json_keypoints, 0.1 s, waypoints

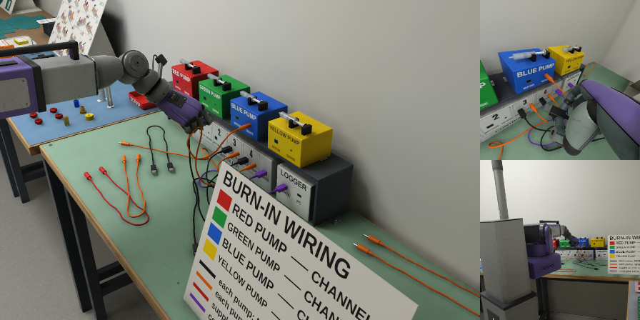R 698 294 975, 24 35 -91, 79 -61 -2, 0, tips 17 35 104, 19 59 104, 7 33 70, -8 28 63, -17 31 56. Base. Camera 596 -807 1530, 16 84 -51, 98 -20 -1
{"arm": {"points": [668.9, 252.9, 1083.7, 690.4, 300.5, 975.2, 706.3, 288.4, 974.9], "thumb": [17.2, 34.8, 104.5], "index": [19.0, 59.2, 104.0], "middle": [6.9, 32.6, 69.7], "ring": [-8.3, 28.3, 63.5], "little": [-17.1, 30.9, 55.6]}, "base": [0.0, 0.0, 0.000]}

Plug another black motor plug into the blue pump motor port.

{"arm": {"points": [670.1, 256.5, 1090.9, 702.2, 304.9, 985.4, 716.1, 289.9, 984.7], "thumb": [20.2, 54.8, 91.4], "index": [23.0, 40.5, 90.1], "middle": [6.9, 32.9, 69.2], "ring": [-7.8, 28.6, 61.8], "little": [-16.4, 31.0, 56.1]}, "base": [0.3, 0.1, 0.000]}
